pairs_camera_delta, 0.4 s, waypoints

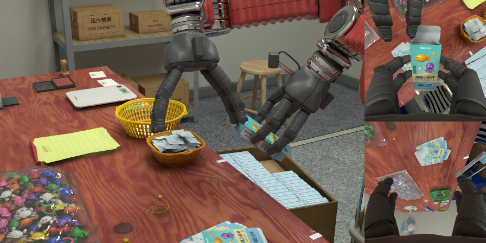R 28 -2 785, 12 99 -4, 96 -10 28, 126, tips 18 -74 147, 18 74 147, -18 74 147, -18 -74 147. L 154 25 852, -56 73 40, 16 -38 91, 52, tips 18 34 146, 18 -34 147, -18 -34 147, -18 34 146. Camera 541, -1 -92 -38

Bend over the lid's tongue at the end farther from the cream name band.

R: position x=+7 y=+8 z=+6 rotation rx=-0.1 ry=+0.0 rz=+0.0 | L: position x=+0 y=+0 z=+0 grip=-15 thumb thumb_x=+0 thumb_y=-5 thumb_z=-1 index index_x=+0 index_y=+8 index_z=-1 middle middle_x=+0 middle_y=+8 middle_z=-1 ring ring_x=+0 ring_y=-9 ring_z=-2
